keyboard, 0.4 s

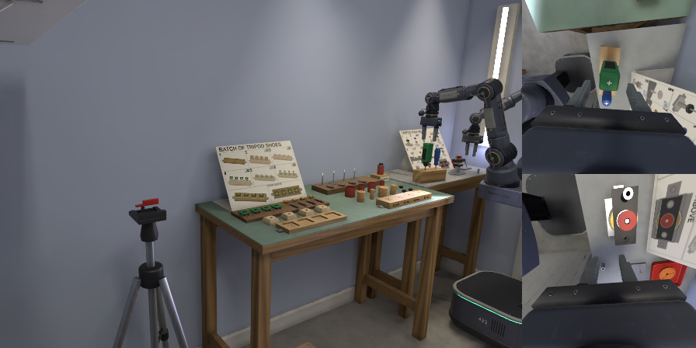R 1334 420 2437, 0 100 0, -55 0 83, 36. L 959 295 2206, 0 100 0, -41 0 91, 67. Base. Camera 548, 0 23 97, 100 -2 0

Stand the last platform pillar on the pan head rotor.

R> d60 f57 w15 e1
